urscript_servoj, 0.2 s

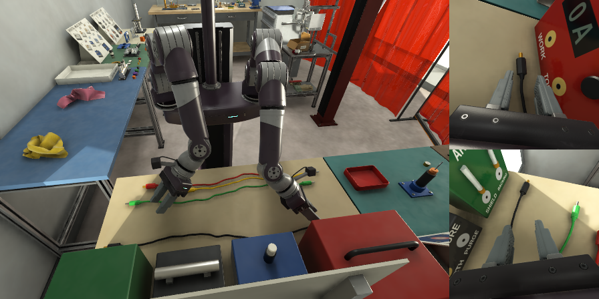R joints -17 33 27 97 104 -46 146, 498 -215 974, 32 -63 -70, -88 -47 2, 36. L joints -8 34 61 52 100 -45 159, 564 274 914, 38 65 -66, 92 -23 31, 37. Torso joints 762. Base. Camera 881 -59 1538, -73 9 -68, 13 99 0
servoj([-0.3050, 0.5790, 0.4674, 1.6863, 1.8071, -0.8040, 2.5457]) # right
rq_move(157) # right
servoj([-0.1411, 0.5878, 1.0668, 0.9071, 1.7383, -0.7824, 2.7730]) # left
rq_move(156) # left
set_torso([0.762])
set_base([0.000, 0.000, 0.0000])

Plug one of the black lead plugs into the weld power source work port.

servoj([-0.1199, 0.6049, 1.0442, 0.9117, 1.7253, -0.7679, 2.7032]) # left
rq_move(115) # left
